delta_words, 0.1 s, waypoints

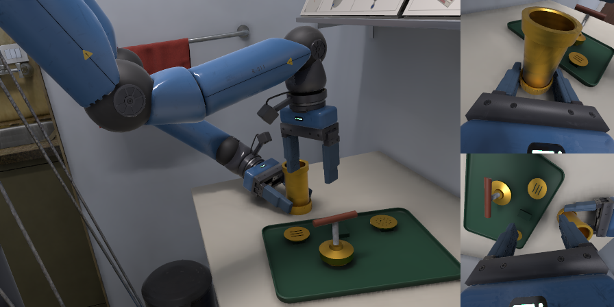R 114 310 689, 0 100 0, -66 0 75, 77. L 94 422 790, 64 34 -69, -73 0 -68, 59. Base. Camera 1245, -4 35 94, 99 13 0

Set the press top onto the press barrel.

R right 15 down 3 near 95 cw 25 open 1 L up 1 ccw 1 close 10
